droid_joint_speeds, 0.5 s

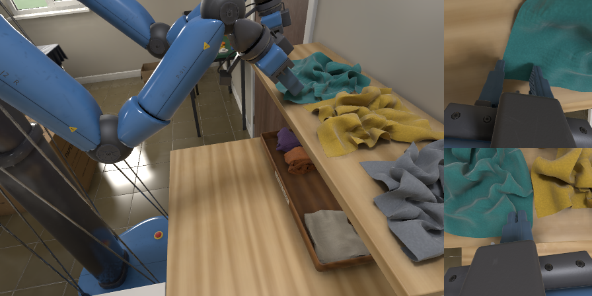R joints -9 18 116 -3 -92 3, 625 -137 416, 66 6 -74, 8 -100 0, 2. L joints -12 39 86 2 -108 -6, 668 79 402, 28 -9 -96, -32 -95 0, 38. Torso joints 837. Base. Camera 416 -601 668, 6 76 -65, 99 -14 -8

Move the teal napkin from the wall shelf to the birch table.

[0.00, 0.00, 0.00, 0.00, 0.00, 0.00, 0.95, 0.00, -0.01, -0.01, 0.00, 0.03, 0.00, 0.66, 0.000, 0.000, 0.000, 0.000]
